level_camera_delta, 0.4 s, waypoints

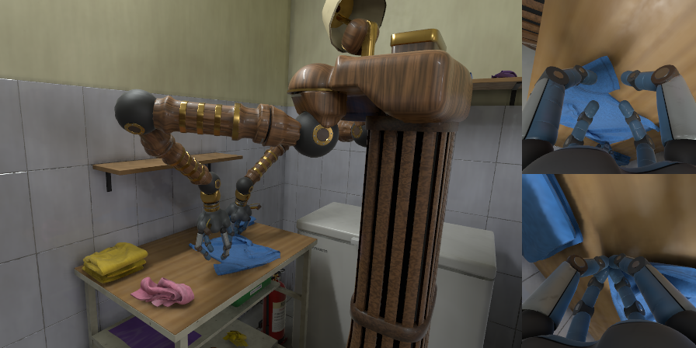R -123 568 1501, -19 93 33, -32 26 -91, 7, tips 0 -13 180, 12 -1 181, -1 14 180, -12 0 180. L -158 508 1118, 8 99 12, -72 14 -67, 60, tips 0 40 179, 40 0 179, 0 -40 179, -40 0 179. Base. Camera 592, 0 17 98, 100 -3 0

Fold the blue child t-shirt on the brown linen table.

R500499499500500500493t500511500i491501500m501489500r510500501 L500500500500500500501t500500500i500500500m500500500r500500500 B500500500
